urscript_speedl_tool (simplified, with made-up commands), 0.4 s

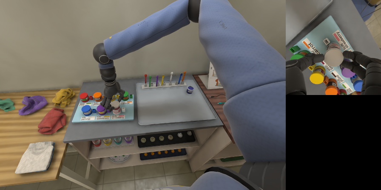R -179 626 515, -1 100 -1, -60 -1 -80, 49, tips 0 -36 161, 15 35 163, -15 35 162. Base. Head -15 46. Camera 719, 0 72 69, 100 0 0

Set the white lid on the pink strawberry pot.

speedl(in_tool([0.005, 0.003, 0.040, 0.00, 0.00, 0.00]), a=5)
rq_move(180)
set_thumb([0.000, 0.000, 0.000])
set_index([0.000, 0.000, 0.000])
set_middle([0.000, 0.000, 0.000])
set_base([0.000, 0.000, 0.000])
set_head([0.00, 0.00])
